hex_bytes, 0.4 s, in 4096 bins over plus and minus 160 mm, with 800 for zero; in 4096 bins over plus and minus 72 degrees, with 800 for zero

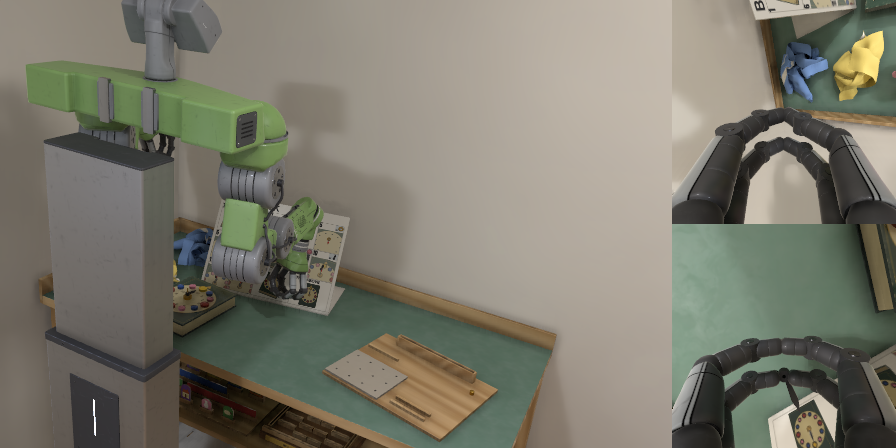R -63 927 1703, -18 97 -18, -67 1 75, 0, tips 18 -7 129, 18 4 129, -18 11 130, -18 -12 129. L -472 627 2008, 24 85 46, -54 51 -67, 0, tips 19 4 146, 18 -5 145, -18 -5 146, -18 4 146. Base. Camera 1816, 4 37 93, 100 -9 0

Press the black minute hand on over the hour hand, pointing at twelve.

ABCBE5884800800800FFF800800800800800800800800800800800800800800800800800800FFF800800800800800800800800800800800800800800800
